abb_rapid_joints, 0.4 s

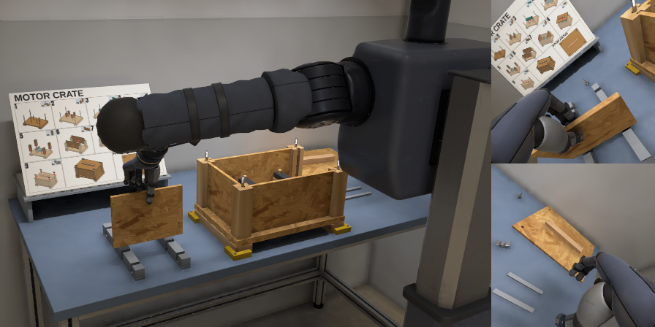R joints 36 58 -33 85 55 -59 15, 603 -439 200, 0 0 -100, 100 -1 0, 63, tips 15 8 124, 24 85 125, 6 85 125, -10 40 66, -21 39 59. L joints 62 76 -85 108 46 -43 51, 516 379 168, 0 0 -100, -100 0 0, 5, tips 15 -37 125, 21 -57 126, 4 -57 127, -10 -40 66, -22 -39 60. Torso joints 776. Base. Camera -695 807 737, 81 -47 -35, -49 -87 4
T_ROB_R: MoveAbsJ [36.1,58.2,-33.0,84.9,54.9,-58.8,15.1], vmax, fine, tool0;
T_ROB_R: g_MoveTo 62.6;
T_ROB_R: Set_thumb [15.1,7.7,124.1];
T_ROB_R: Set_index [23.8,85.2,125.3];
T_ROB_R: Set_middle [6.1,85.3,125.0];
T_ROB_R: Set_ring [-9.6,40.3,65.9];
T_ROB_R: Set_little [-21.1,38.9,59.5];
T_ROB_L: MoveAbsJ [61.6,75.7,-85.1,107.6,46.1,-42.8,51.4], vmax, fine, tool0;
T_ROB_L: g_MoveTo 4.7;
T_ROB_L: Set_thumb [14.6,-37.0,125.3];
T_ROB_L: Set_index [21.0,-56.6,126.5];
T_ROB_L: Set_middle [4.1,-56.9,126.9];
T_ROB_L: Set_ring [-9.8,-40.2,66.5];
T_ROB_L: Set_little [-21.7,-39.4,60.0];
Set_torso [776.2];
Set_base [0.0,0.0,0.0];

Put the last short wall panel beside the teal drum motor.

T_ROB_R: MoveAbsJ [36.2,58.3,-32.9,85.1,55.0,-58.9,15.2], vmax, fine, tool0;
T_ROB_R: g_MoveTo 63.0;
T_ROB_R: Set_thumb [15.1,7.7,124.0];
T_ROB_R: Set_index [23.8,84.9,125.6];
T_ROB_R: Set_middle [6.4,84.7,125.2];
T_ROB_R: Set_ring [-9.7,40.0,65.4];
T_ROB_R: Set_little [-20.9,38.8,59.5];
T_ROB_L: MoveAbsJ [71.5,79.0,-86.2,111.9,55.0,-49.2,46.2], vmax, fine, tool0;
T_ROB_L: g_MoveTo 0.0;
T_ROB_L: Set_thumb [14.3,-47.0,122.3];
T_ROB_L: Set_index [20.6,-51.0,124.6];
T_ROB_L: Set_middle [4.4,-52.7,125.3];
T_ROB_L: Set_ring [-9.9,-40.0,66.2];
T_ROB_L: Set_little [-21.5,-39.4,60.1];
Set_torso [775.0];
